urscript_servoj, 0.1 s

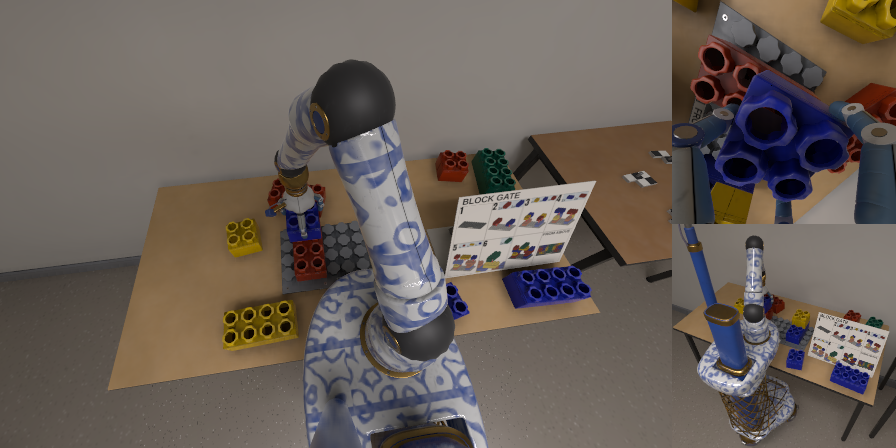R joints -22 35 4 113 -5 32 30, 442 185 162, 0 0 -100, 100 0 0, 109, tips 0 -60 147, 56 31 147, -56 31 147. Torso joints 571. Base. Head -8 60. Camera 7 142 859, 50 -7 -87, -14 -99 0
servoj([-0.3870, 0.6052, 0.0775, 1.9755, -0.0829, 0.5658, 0.5225])
rq_move(59)
set_thumb([0.000, -0.060, 0.147])
set_index([0.056, 0.031, 0.147])
set_middle([-0.056, 0.031, 0.147])
set_torso([0.571])
set_base([0.000, 0.000, 0.0000])
set_head([-0.1410, 1.0458])

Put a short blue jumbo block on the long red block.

servoj([-0.3797, 0.6257, 0.0745, 1.9772, -0.0901, 0.5344, 0.5133])
rq_move(86)
set_thumb([0.000, -0.048, 0.147])
set_index([0.038, 0.023, 0.148])
set_middle([-0.038, 0.023, 0.148])
